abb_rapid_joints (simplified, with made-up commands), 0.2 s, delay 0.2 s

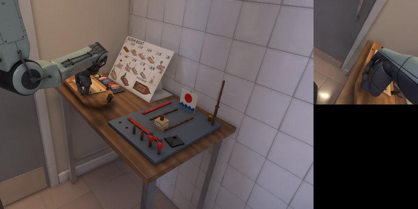R joints -43 0 97 33 -81 -62, 294 367 897, -4 -2 -100, -27 96 -1, 1, tips 22 41 128, 24 68 131, 8 54 76, -13 52 67. Torso joints 820. Base. Camera 230 -644 1372, 38 80 -46, 92 -37 10
MoveAbsJ [-43.2,-0.5,96.7,33.5,-81.2,-62.4], v10, fine, tool0;
g_MoveTo 0.6;
Set_thumb [22.0,41.1,128.4];
Set_index [24.4,68.0,130.8];
Set_middle [8.3,53.6,76.1];
Set_ring [-13.5,52.2,67.4];
Set_torso [819.7];
Set_base [0.0,0.0,0.0];

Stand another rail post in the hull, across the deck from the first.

g_MoveTo 3.3;
Set_thumb [21.9,39.2,128.2];
Set_index [24.3,70.1,130.7];
Set_middle [8.3,53.1,76.8];
Set_ring [-13.5,52.3,67.4];
Set_base [0.1,0.0,0.0];
